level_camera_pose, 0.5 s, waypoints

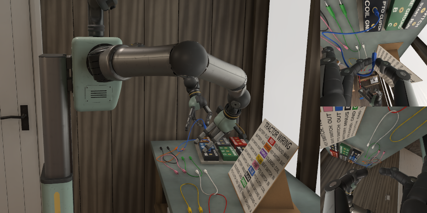R 232 373 1319, -15 77 62, -80 27 -53, 22, tips 0 -21 129, 23 103 129, 0 19 131, -23 102 129. L 220 409 1692, 25 83 -50, 96 -27 2, 4, tips 0 12 144, 23 -90 139, 0 -10 146, -23 -87 141. Base. Camera 606, 0 19 98, 100 -1 0
R558593580485577562420527447022t500500500i500500500m500500500r500500500 L555602673525583450596473502004t500500500i500500500m500500500r500500500 B500500500

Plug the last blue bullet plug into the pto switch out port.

L561604692523590462586499551000t500474485i500499500m500538474r500497499
